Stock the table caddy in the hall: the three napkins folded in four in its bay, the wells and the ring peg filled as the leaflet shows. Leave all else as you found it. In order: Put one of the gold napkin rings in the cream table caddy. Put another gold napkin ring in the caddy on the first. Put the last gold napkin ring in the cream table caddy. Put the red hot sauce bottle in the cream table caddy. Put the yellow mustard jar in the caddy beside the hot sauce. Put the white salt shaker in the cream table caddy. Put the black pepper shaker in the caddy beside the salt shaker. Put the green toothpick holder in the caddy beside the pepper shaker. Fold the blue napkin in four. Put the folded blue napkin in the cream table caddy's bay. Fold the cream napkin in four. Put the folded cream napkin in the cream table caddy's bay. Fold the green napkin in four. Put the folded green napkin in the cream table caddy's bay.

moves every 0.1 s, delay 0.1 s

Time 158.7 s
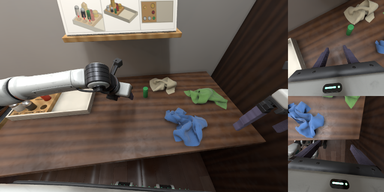C549 R600588286501600500600499494128e622488222 L480603340513587548596500473060e398549290 E503549

L539504520500507500500
L536504520501507499500
L532503518501507499500
L523502513500505499500
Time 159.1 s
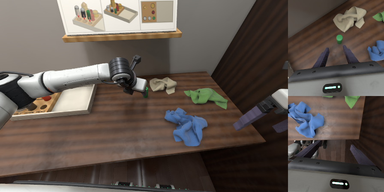C549 R600588286501600500600499494128e622488222 L495605347518587546593500464060e409550296 E503549

L515501509500503499500
L507500504
hold
L500500500501500500500
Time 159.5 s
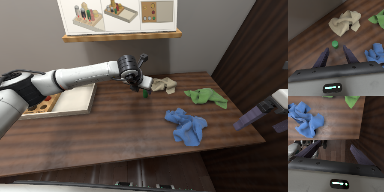C549 R600588286501600500600499494128e622488222 L501605350520587545592500460060e415550298 E503549

hold
hold
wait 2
L500502501
L500504503
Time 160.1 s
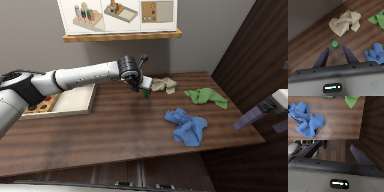C549 R600588286501600500600499494128e622488222 L501605351520587546592500460060e415551298 E503549

L501507505
L502510507
L503513509
L504514509
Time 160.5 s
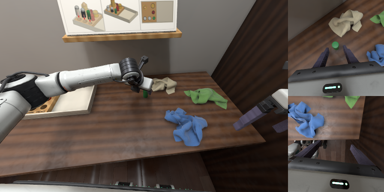C549 R600588286501600500600499494128e622488222 L501609353520587546592500460060e416552298 E503549

L503513508
L502511508
L501508506
L502505503500500500500
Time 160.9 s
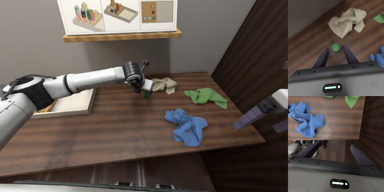C549 R600588286501600500600499494128e622488222 L503615357520587546592500460060e419555298 E503549

L501502501
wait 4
L500500500500500500460
L500500500500500500460
L500500500500500500460
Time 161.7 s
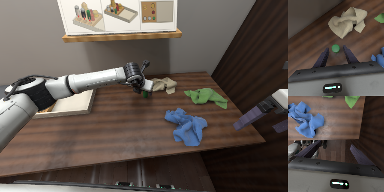C549 R600588286501600500600499494128e622488222 L503615357520587546592500460060e420555298 E503549

L500500500500500500460
hold
hold
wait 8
L499494499
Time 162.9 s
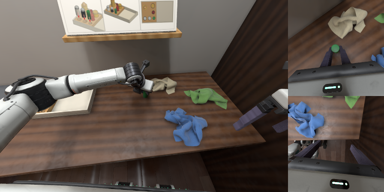C549 R600588286501600500600499494128e622488222 L503615357520587546592500460028e420555298 E503549

L497488496
L490484491500498500500e489489500
L482483487500496500500
L473486484500494500500
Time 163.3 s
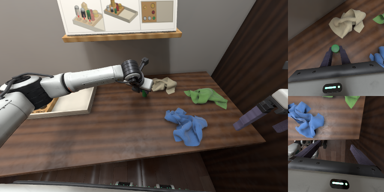C549 R600588286500600500600500494128e622488221 L501611355519586546592500461028e417552298 E503549

L466490481499492500500
L462494480499491500500
L461496480499491501500
L461497480499491501500
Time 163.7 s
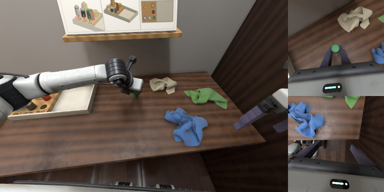C549 R600588286500600500600500494128e622488221 L487605347515586548596499472028e405550294 E503549

L460496480500491500500
L460496480500491500500
L460496480499490501500
L459497481499489501500e473492478
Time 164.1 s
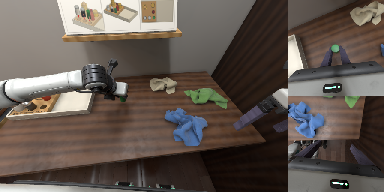C549 R600588286500600500600500494128e622488221 L469603338508586550599499485028e391549285 E503549

L458498484499489500500
L456498488499487500500
L455498490499486501500
L456498491500486501500
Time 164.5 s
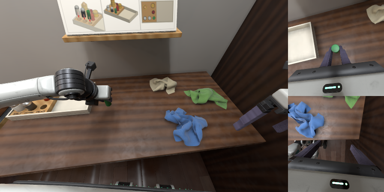C549 R600588286500600500600500494128e622488222 L450602331499587550600499503028e379546274 E503549

L455498492500485500500
L455498492500485500500
L455498491500485501500
L455498491500485501500
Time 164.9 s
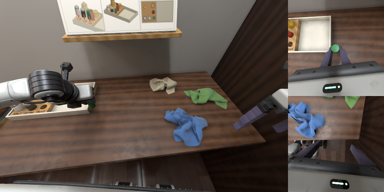C549 R600588286500600500600500494128e622488221 L430601328488587548597499525028e371543262 E503549

L455497491500486500500
L455497491500486500500
L455498491499485501500
L455499493499485501500
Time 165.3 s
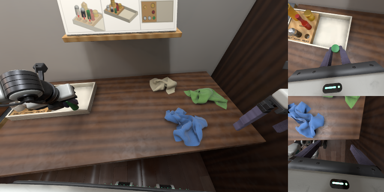C549 R600588286500600500600500494128e622488221 L410600324478587545589499546028e365539249 E503549

L455500496500485500500
L456500499500484500500
L456501501500484501500
L458502503500485501500
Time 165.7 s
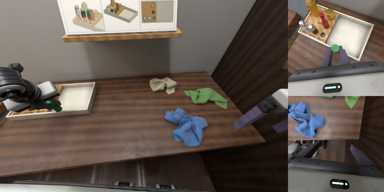C549 R600588286500600500600500494128e622488222 L388600322466587536573500568028e362536240 E503549

L462502504501487500500
L472502503501490500500
L482501501500494501500
L492500501
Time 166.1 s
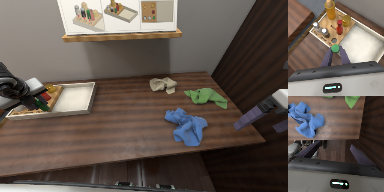C549 R600588286501600500600500494128e622488221 L374601323461587531561500579028e362536238 E503549

L498500500500499500500
hold
hold
hold
